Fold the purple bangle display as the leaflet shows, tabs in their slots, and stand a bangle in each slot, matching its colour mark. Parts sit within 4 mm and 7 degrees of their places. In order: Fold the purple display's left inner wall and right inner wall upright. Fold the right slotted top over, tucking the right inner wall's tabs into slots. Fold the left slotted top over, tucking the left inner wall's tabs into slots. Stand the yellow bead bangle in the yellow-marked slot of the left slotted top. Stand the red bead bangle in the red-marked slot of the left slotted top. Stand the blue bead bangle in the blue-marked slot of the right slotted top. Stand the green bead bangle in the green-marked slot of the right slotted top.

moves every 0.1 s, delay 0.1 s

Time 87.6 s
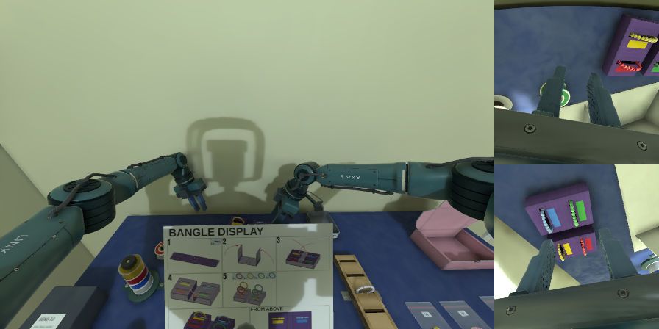C531 R522614351463593503480496402050e595540301 L452624371532593484592465481026e423555307

hold
hold
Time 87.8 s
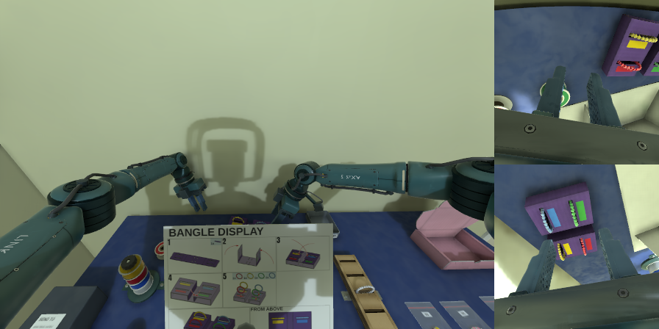C531 R522614351463593503480496402050e595540301 L452624371532593484592465481026e423555307

done
